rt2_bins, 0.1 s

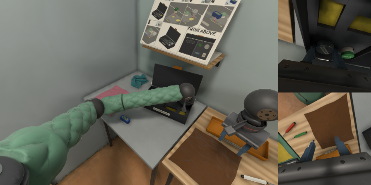R 500 -205 214, 0 0 -100, 58 82 0, 59. L 848 -38 67, 54 -10 -84, 18 98 0, 48. Base. Head 20 39. Camera 144 27 676, 72 27 -63, 35 -94 0

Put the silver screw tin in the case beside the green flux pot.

0 128 128 128 128 128 128 118 129 128 126 129 131 128 161 128 128 128 128 128
